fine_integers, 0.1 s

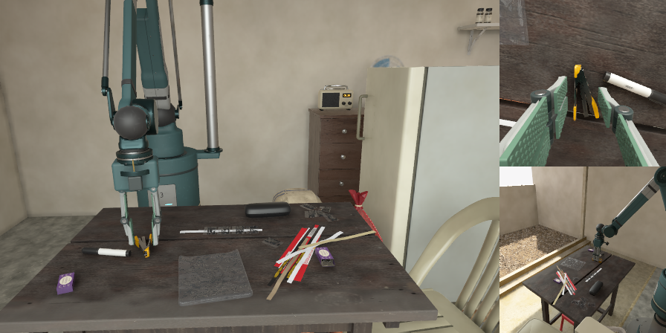R 718 86 47, 0 0 -100, 18 -98 0, 50. Camera 1593 365 474, -96 2 -27, 2 100 -2
71783,8636,4724,-31275,-2877,-56,5034

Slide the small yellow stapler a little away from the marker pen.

71779,8671,3486,-31273,-2887,-25,5034
